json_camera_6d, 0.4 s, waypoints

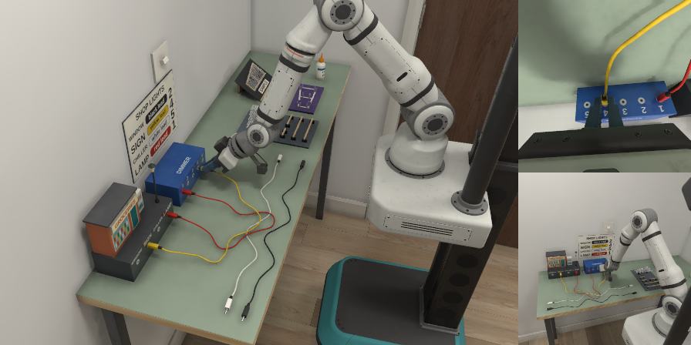R -145 -16 1464, -70 40 59, -29 61 -74, 10. Camera 971, 1 -77 -64
{"arm": {"position": [-0.145, -0.016, 1.464], "rotation": [0.655, 0.690, 0.309, -0.287, 0.605, -0.743], "gripper": 0.010}}

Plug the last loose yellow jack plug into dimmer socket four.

{"arm": {"position": [-0.162, -0.020, 1.467], "rotation": [0.653, 0.691, 0.310, -0.289, 0.605, -0.742], "gripper": 0.000}}
